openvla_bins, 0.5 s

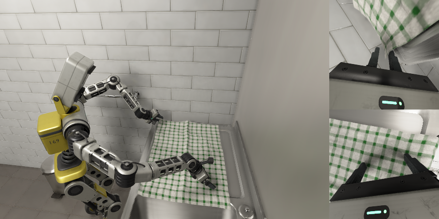R 227 361 1004, 57 58 58, 30 51 -81, 107. L -35 71 1438, 62 23 75, -68 63 37, 27. Camera 881, -3 -84 -54

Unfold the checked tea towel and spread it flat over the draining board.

73 79 114 124 123 136 248 77 120 97 121 101 117 107
